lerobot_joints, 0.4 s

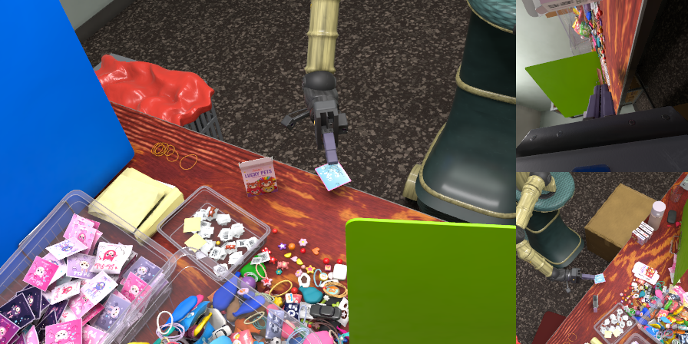R joints 69 84 34 91 -107 -52 -78, 583 -223 785, 82 56 -12, -8 -8 -99, 1. Torso joints 650. Camera 1202 120 1569, -50 -45 -74, -53 84 -15
{"j1.pos": 69.0, "j2.pos": 84.3, "j3.pos": 33.5, "j4.pos": 91.1, "j5.pos": -106.8, "j6.pos": -52.0, "j7.pos": -77.5, "grip.pos": 1, "t1.pos": 650.0}

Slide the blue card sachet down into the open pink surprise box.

{"j1.pos": 65.2, "j2.pos": 65.5, "j3.pos": 31.6, "j4.pos": 99.5, "j5.pos": -102.2, "j6.pos": -38.4, "j7.pos": -71.6, "grip.pos": 0, "t1.pos": 650.0}
